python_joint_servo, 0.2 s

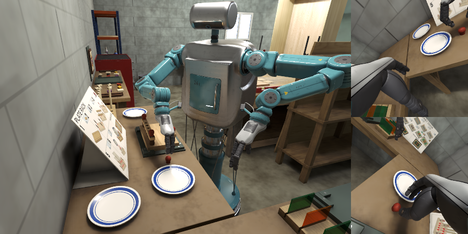R joints 67 6 -71 83 48 -64 16, 502 100 74, 0 0 -100, 57 82 0, 35, tips 15 22 124, 24 72 125, 6 72 125. L joints 34 94 -48 134 44 -48 61, 401 369 106, 0 0 -100, -100 0 0, 96, tips 15 12 123, 21 -106 124, 4 -106 125. Torso joints 288. Base. Camera 1000 613 516, -67 -63 -39, -69 72 1
right.servo_j([1.173, 0.102, -1.243, 1.453, 0.835, -1.116, 0.275])
right.gripper.move(0.035)
right.move_thumb(0.015, 0.022, 0.124)
right.move_index(0.024, 0.072, 0.125)
right.move_middle(0.006, 0.072, 0.125)
left.servo_j([0.594, 1.646, -0.841, 2.335, 0.759, -0.839, 1.064])
left.gripper.move(0.096)
left.move_thumb(0.015, 0.012, 0.123)
left.move_index(0.021, -0.106, 0.124)
left.move_middle(0.004, -0.106, 0.125)
torso.move(0.288)
base.move(0.000, 0.000, 0.000)

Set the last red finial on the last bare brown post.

right.servo_j([1.168, 0.106, -1.245, 1.456, 0.827, -1.109, 0.276])
right.move_thumb(0.015, 0.021, 0.124)
right.move_index(0.024, 0.072, 0.126)
right.move_middle(0.006, 0.071, 0.126)
left.servo_j([0.594, 1.646, -0.841, 2.334, 0.759, -0.838, 1.064])
